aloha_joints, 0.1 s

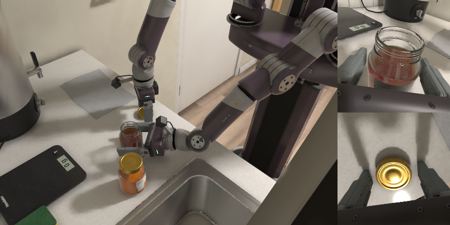R joints 8 62 -1 91 1 28 -160, 510 -250 12, -1 1 -100, -47 -88 0, 79. L joints -21 84 32 19 -52 -44 -146, 654 -172 41, 56 -80 -21, -82 -57 -1, 90. Torso joints 827. Camera 992 323 696, -53 -51 -68, -70 71 2
[-0.371, 1.461, 0.567, 0.330, -0.901, -0.766, -2.549, 0.96, 0.136, 1.091, -0.026, 1.590, 0.009, 0.497, -2.798, 0.84, 0.827]

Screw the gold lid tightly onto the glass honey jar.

[-0.374, 1.459, 0.570, 0.329, -0.893, -0.761, -2.553, 0.96, 0.136, 1.092, -0.027, 1.589, 0.012, 0.499, -2.800, 0.84, 0.827]
